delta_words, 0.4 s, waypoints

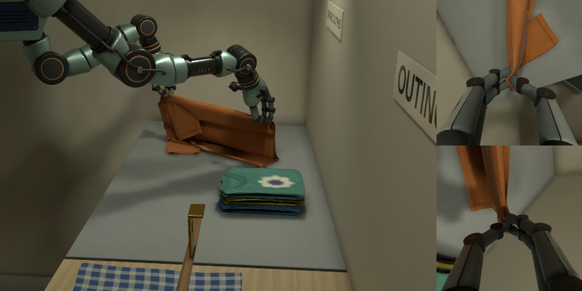R 151 473 1640, 37 80 47, 44 -60 67, 0, tips 0 -7 145, 12 4 146, -12 5 146. L -162 457 1852, 29 94 15, -53 29 -80, 0, tips 0 8 145, 12 -5 147, -12 -6 147. Base. Camera 628, 1 33 95, 100 -2 0

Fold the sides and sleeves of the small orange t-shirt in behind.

R left 12 down 24 near 18 tipnear 3 ccw 1 tipleft 4t500524485i500481490m500481489 L left 15 down 27 near 19 tipnear 3 tipright 2t500475485i500520489m500521488 B500500500
